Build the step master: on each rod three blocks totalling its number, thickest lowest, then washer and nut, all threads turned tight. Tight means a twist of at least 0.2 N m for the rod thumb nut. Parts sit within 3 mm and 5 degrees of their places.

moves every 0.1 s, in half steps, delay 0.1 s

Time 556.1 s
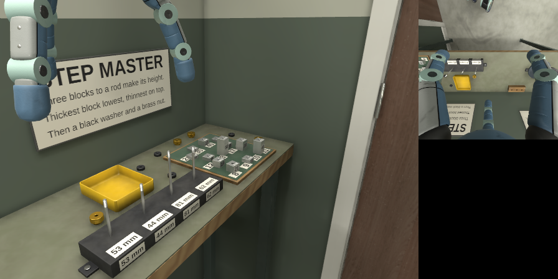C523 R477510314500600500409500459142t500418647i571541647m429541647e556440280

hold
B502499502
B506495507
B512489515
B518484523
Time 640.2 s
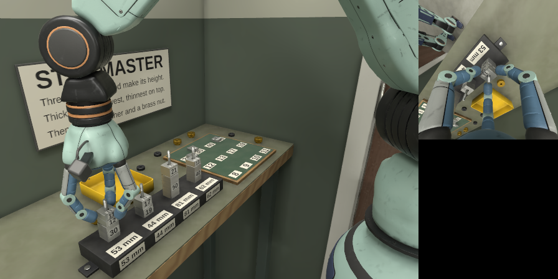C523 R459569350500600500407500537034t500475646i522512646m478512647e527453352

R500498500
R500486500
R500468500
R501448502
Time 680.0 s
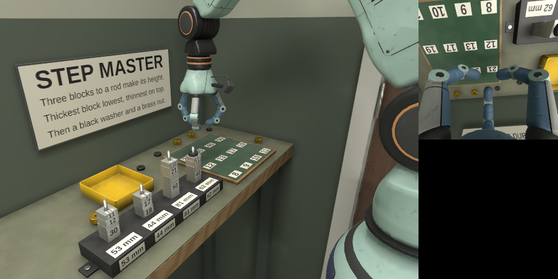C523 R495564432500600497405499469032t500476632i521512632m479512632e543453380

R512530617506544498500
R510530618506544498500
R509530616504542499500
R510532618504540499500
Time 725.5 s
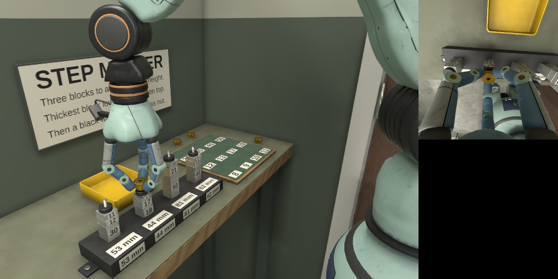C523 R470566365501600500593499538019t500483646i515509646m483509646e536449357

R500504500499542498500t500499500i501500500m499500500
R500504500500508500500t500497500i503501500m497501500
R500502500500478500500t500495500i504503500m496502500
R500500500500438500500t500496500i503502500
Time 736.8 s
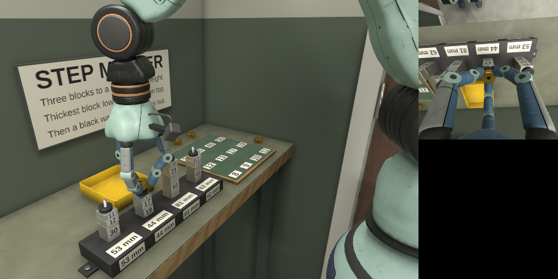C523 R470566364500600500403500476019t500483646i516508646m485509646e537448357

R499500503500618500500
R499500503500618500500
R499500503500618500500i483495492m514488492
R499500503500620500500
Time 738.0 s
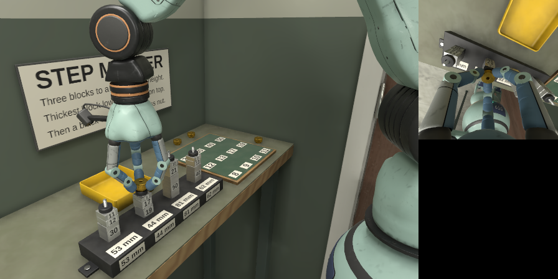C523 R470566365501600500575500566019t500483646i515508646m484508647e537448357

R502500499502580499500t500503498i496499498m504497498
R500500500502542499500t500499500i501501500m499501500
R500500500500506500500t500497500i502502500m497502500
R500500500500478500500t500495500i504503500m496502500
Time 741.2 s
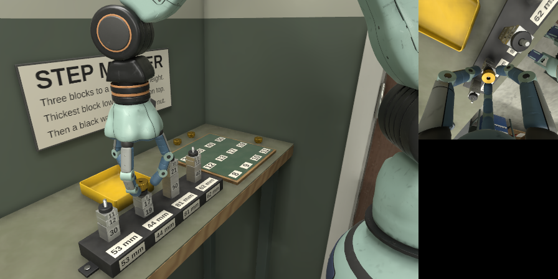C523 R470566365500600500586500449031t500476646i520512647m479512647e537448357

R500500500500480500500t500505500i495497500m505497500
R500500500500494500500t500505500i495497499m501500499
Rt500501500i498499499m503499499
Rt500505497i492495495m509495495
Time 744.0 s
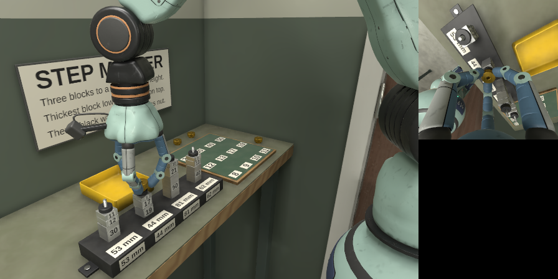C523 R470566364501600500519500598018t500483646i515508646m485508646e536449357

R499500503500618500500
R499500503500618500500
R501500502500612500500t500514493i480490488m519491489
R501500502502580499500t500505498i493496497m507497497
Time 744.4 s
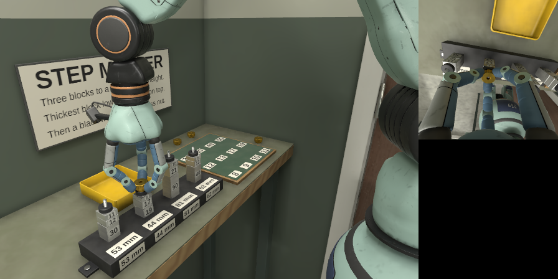C523 R470566364500600499588500547018t500483646i515509646m484508646e536449357

R501500502502542499500t500499500i501500500m499500500
R501500502500508500500t500497500i503502500m498501500
R501500502500478500500t500495500i504502500m497502500
R500500500500440500500i503502500
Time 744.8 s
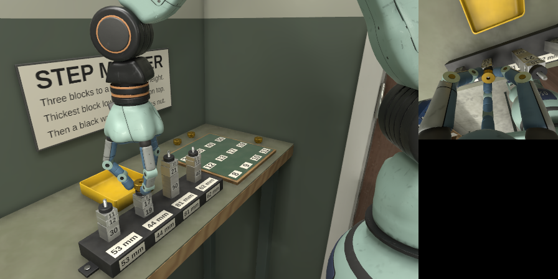C523 R470566365500600500599500512023t500481646i517509647m482509647e536449357

R500500500500408500500t500499500m498501500
R500500500500394500500t500499500i502501500m499501500
R500500500500394500500m499501500
R500500500500392500500t500498500i501501500
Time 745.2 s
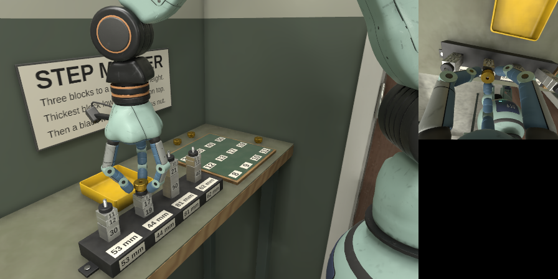C523 R470566365501600500575500566029t500478646i520511647m480510647e536449357

R500500500500392500500m499501500
R500500500500392500500
R500500500500394500500m500501500
R500500500500390500500t500500501
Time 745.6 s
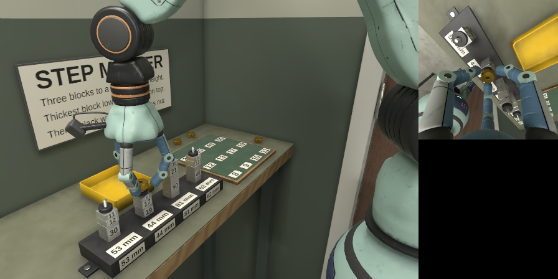C523 R470566365500600500504500600032t500476646i521512647m479511647e536449357

R500500500500392500500
R500500500500394500500
R500500500500392500500
R500500500500392500500
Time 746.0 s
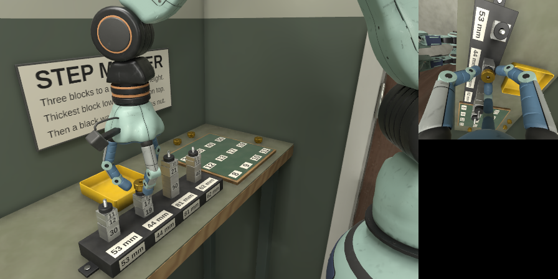C523 R470566365500600500430500571032t500476647i521512647m479512647e537448357

R500500500500392500500
R500500500500392500500
R500500500500392500500
R500500500500392500500
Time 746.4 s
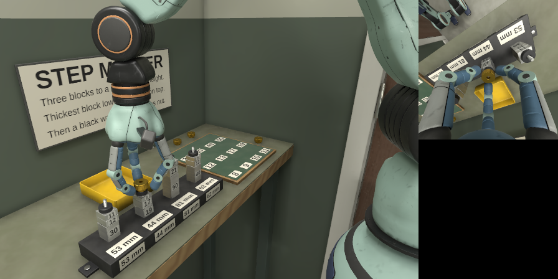C523 R470566365500600500400500498032t500476647i521512647m479512647e537448357

R500500500500390500500
R500500500502390499500
R500500500502394499500
R500500500500394500500
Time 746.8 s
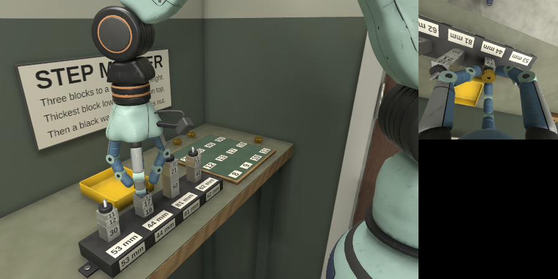C523 R470566365500600500434500425032t500476647i521512647m479512647e537448357

R500500500500396500500t500506500i496498500m504497500
R500500500500422500500
R500500500500454500500t500506500i496497500m504497500
R500500500500480500500t500506500i495497500m505498500
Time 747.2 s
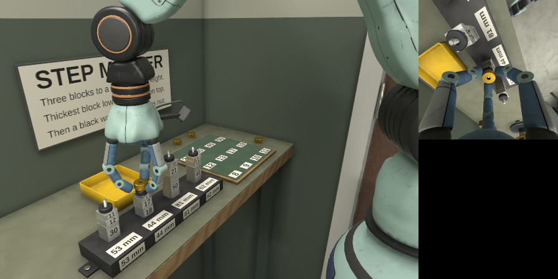C523 R470566365500600500498500400026t500480647i518511647m481510647e536449357

R500500500500494500500t500501499m505498500
Rt500505497i495497497m506497497
Rt500513493i485491491m515492491
R500500500500508500500t500520489i477487484m523487484
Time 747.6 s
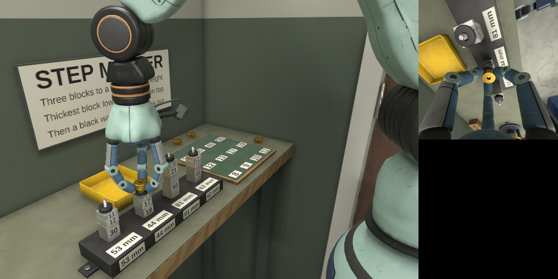C523 R470566365500600500508500400021t500482647i516509647m483509647e537448357

R500500500500544500500t500521489i476486484m525487484
R500498500500584500500m524487484
R500498500500602500500i476486484
R500498500500606500500
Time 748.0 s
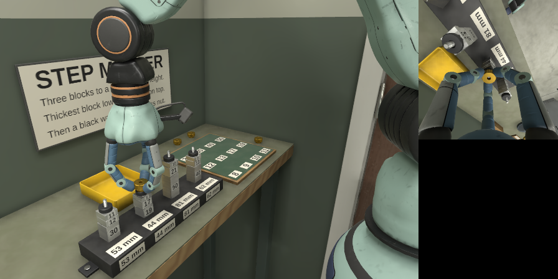C523 R470566365500600500475500403018t500484646i516509646m485508646e536449357

R499498498500606500500
R499498498500606500500
R500498500500606500500
R498498501500608500500
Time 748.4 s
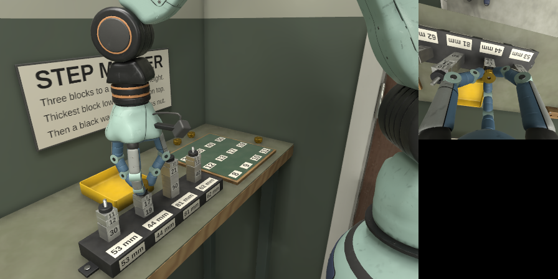C523 R470567365501600500414501449018t500484646i516509646m485508646e536449357

R498498501500608500500
R498498501500608500500
R498498501500606500500
R498498501501608502500
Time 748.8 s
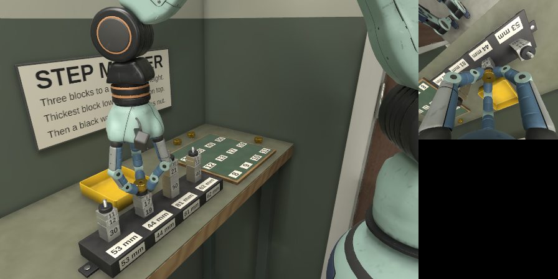C523 R470567365501600500404501527018t500483646i516508646m485508646e536449357

R498500501501606502500
R498498501500606500500
R496498501500608500500i474488484m522487486
R496500501500608500500
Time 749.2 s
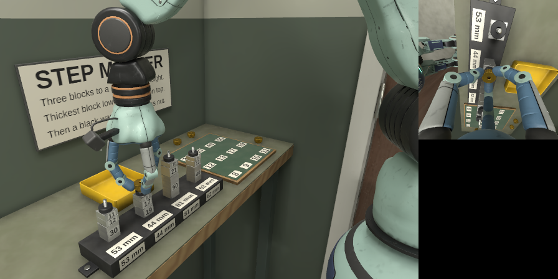C523 R471567364501600500452500588018t500483646i517507646m487509646e536449357

R499500503500602500500i473493484m520483485
R499498503500594500500i473497485m518479485
R499498503500584500500i472499485m516477485
R499498503500572500500i471500485m516476485
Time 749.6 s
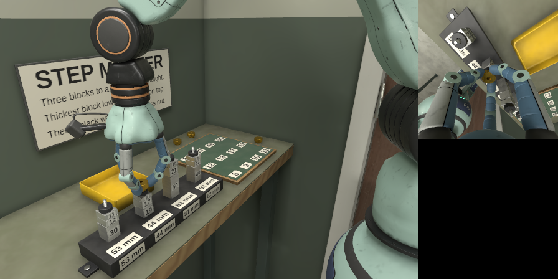C523 R470567364501600499526500597018t500484646i517501645m489514645e536449357

R501498502503558501500i471501485m515474485
R501498502503542501500
R501498504500524500500t501519490i470503485m514472484
hold
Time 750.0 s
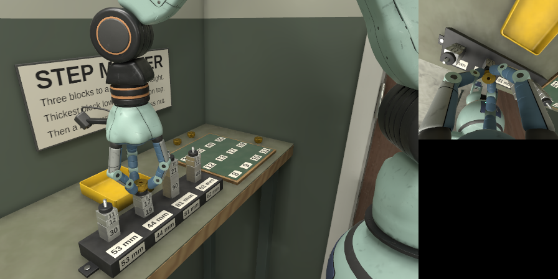C523 R470567364500600500564500577018t500484646i517501645m489514646e536449357

Rt501519489i470505485m513470483
Rt501520489i469506485m513469483
Rt501515493i476503489m512476488
Rt500505498i493500497m505493497
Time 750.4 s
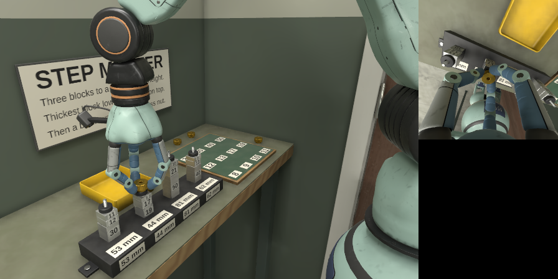C523 R470567364500600500567500574018t500484646i516502645m488513646e536449357

R503496501t500499500i501500500m500501500
Rt500497500i503502500m498502500
R501498502t500496500i503503500m495502500
Rt500493499i506508500m491501500
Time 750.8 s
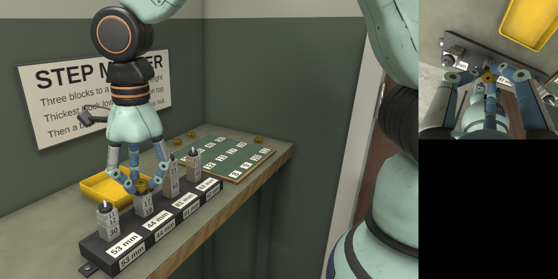C523 R470566364500600500567500574023t500481647i519501645m488515646e536449357

Rt500493499i504510501m492499500
Rt500496500i502508501m494498501
R500496500m497498501
R500482500
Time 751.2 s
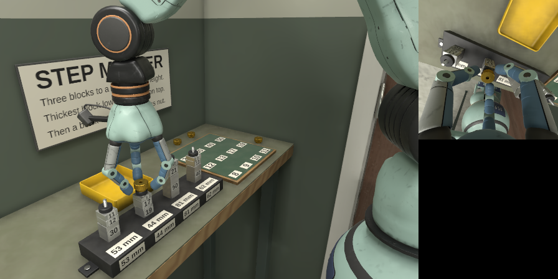C523 R470566365500600500567500574036t500474646i523511646m479515646e537449357

R500464500500496500500t500501500i498501500m501498499
R501442504500488500500i499501501m500499500
R503432514500482500500
R507440540501478502500
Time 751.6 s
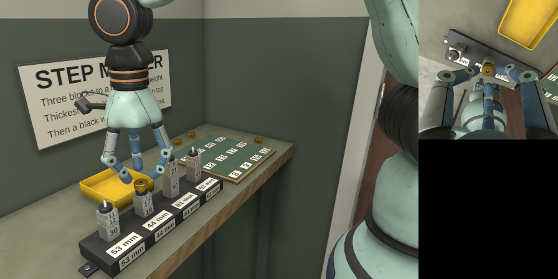C523 R470559365500600500564500577035t500474646i522512646m478513646e541446356

R509458569503474501500
R513478596502464499500
R516496616503456501500
R518510621503452501500
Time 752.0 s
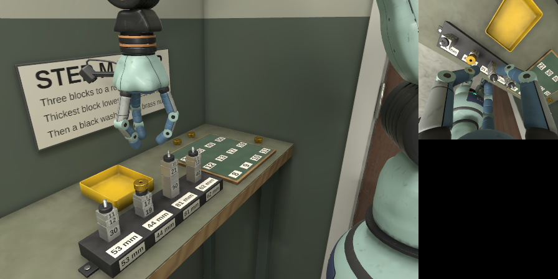C523 R472549379499600500546500589035t500474646i522513647m478513647e546445358

R519518623504446500500
R518524621504444500500
R519526623505442502500
R518524621505442502500
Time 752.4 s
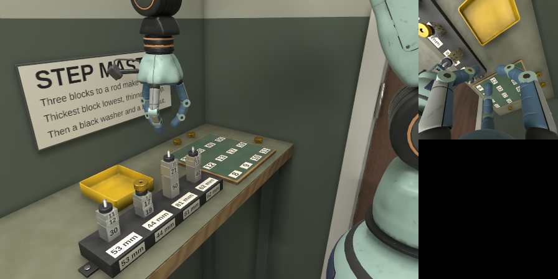C523 R476552406498600501509499600035t500474646i522513647m478513647e543448367

R518524621507442502500
R518526621506442500500
R518526621506444500500
R518526621506448500500
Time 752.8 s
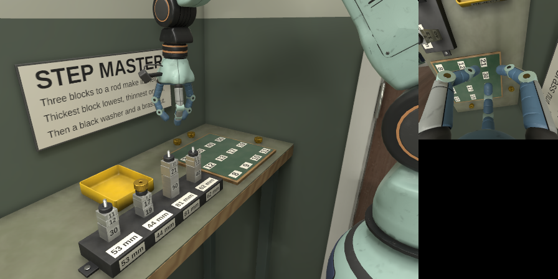C523 R480557432496600502466497594035t500474646i522513647m478513647e539454379

R518528621506448500500
R517534618504452500500
R514544612505458502500
R513554598506466500500
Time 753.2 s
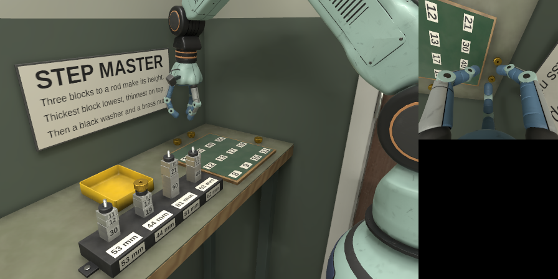C523 R483563459494600503433494574035t500474646i522513647m478513647e535465395

R512560577506474500500
R505556547504484500500
R502546523503492501500
R501530508
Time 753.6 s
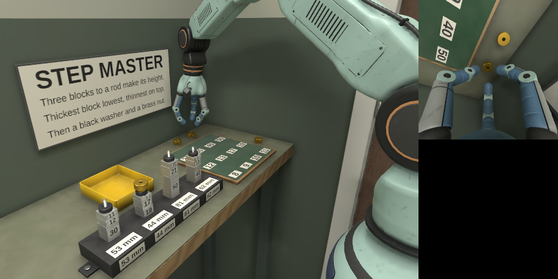C523 R486575476493600504420492559035t500474646i522513647m478513647e533478407

R501516502
hold
hold
hold
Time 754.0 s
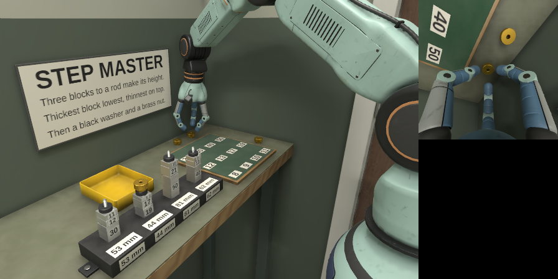C523 R486580477493600505419492558035t500474646i522513647m478513647e533480408

hold
R498506501
R498514501
R498522501
R500524500
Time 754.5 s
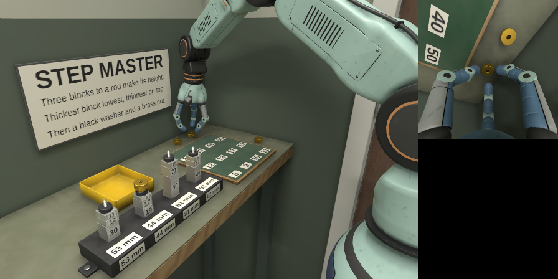C523 R486581477493600505419491558035t500474646i522513647m478513647e533481409

R500518500
R500512500t500505500i495497500m505497500
R500508500
R500506500t500505500i495497499
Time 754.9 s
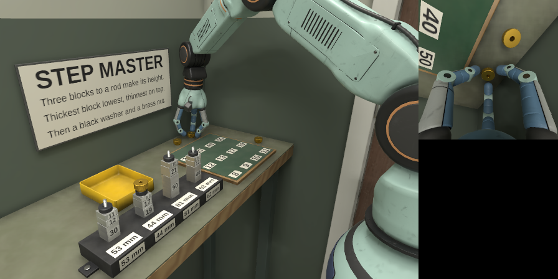C523 R486585477493600505419492558033t500476646i521512647m479513647e532483410

Rt500505500i494497499m505497499
Rt500505500i495497500m505497500
Rt500499500i500499500m502499500
Rt500504498i494496497m506496497
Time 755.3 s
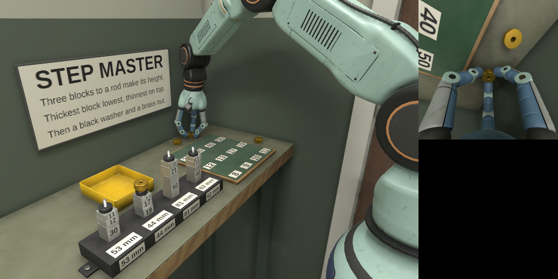C523 R486586477493600505419491558022t500481647i516510647m483510647e532483410

Rt500509495i488493492m512493493
R500494500t500510496i488493493m511494494
R499484498500498500500
R501470491499490498500
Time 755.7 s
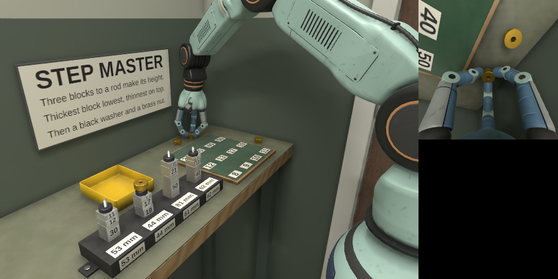C523 R486586477493600505419492558020t500481646i515509646m485508646e532483410

R501460480501478497500
R502456459501460497500
R504458437500444496500
R504462419502426493500t500509496m511495494
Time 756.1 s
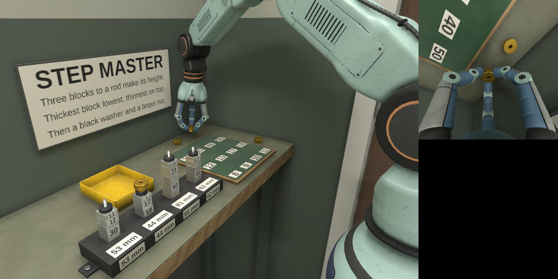C523 R486578472494600504410492543020t500482646i515509646m485508646e533476405

R506468412502414493500t500511495i487492493m513494493
R506472412500408494500t500512494i485491492m515493492
R505472417500404494500i484490491
R504474419500402494500
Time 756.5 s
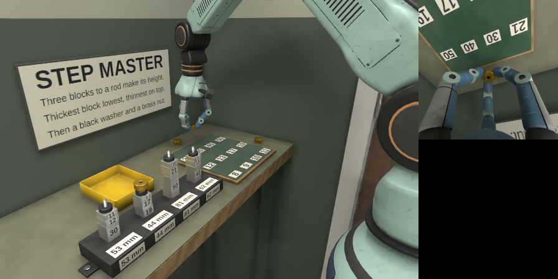C523 R487571454496600502402496483019t500482646i515509646m485508646e536464394

R505474421498404494500
R505474423496404495500
R505474423496402495500
R505474421497402497500
